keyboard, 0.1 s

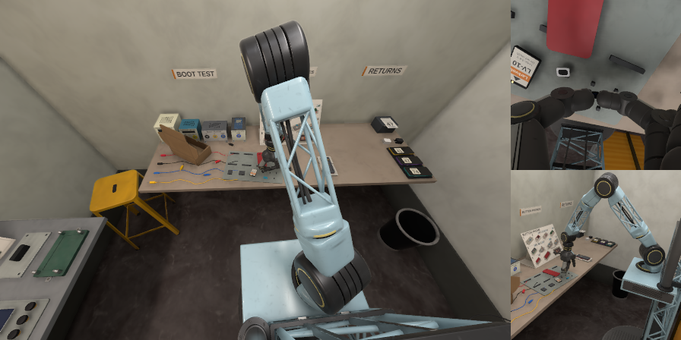R 94 797 627, 1 100 0, 97 -1 26, 2, tips 0 -14 158, 30 114 166, 0 11 160, -30 110 168. Camera 1639, 0 79 61, 100 0 0

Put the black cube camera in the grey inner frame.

> d17 r5 w6 e1 x2
